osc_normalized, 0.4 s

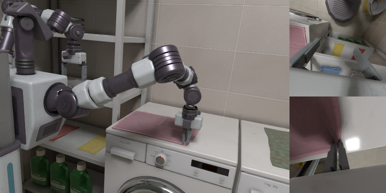R 359 -574 1, 0 0 -100, 0 -100 0, 8. L 309 -11 209, 0 0 -100, 0 100 0, 104. Camera -540 -722 445, 90 36 -26, 39 -92 8

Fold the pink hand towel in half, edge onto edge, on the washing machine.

[0.056, 0.227, 0.332, -0.106, -0.115, 0.001, 0.90, -0.001, 0.001, 0.000, 0.000, 0.000, 0.000, -1.00]
